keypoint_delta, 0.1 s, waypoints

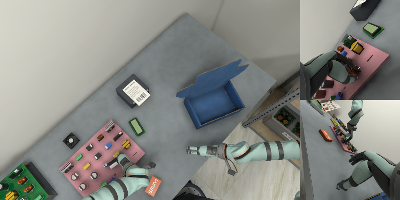R 198 1038 121, -33 94 7, -93 -34 16, 67, tips 12 -1 105, 18 79 105, 4 79 105. L -115 1059 84, -6 100 -6, 68 0 -73, 24, tips 13 -21 104, 18 -58 105, 3 -57 105. Base. Camera 1096, 0 94 33, 100 0 0

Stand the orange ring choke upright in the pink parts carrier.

R498500500508501498499500502t500501500i500500500m500499500 L500501500496500503503500496t500500500i500500500m500500500 B500501500
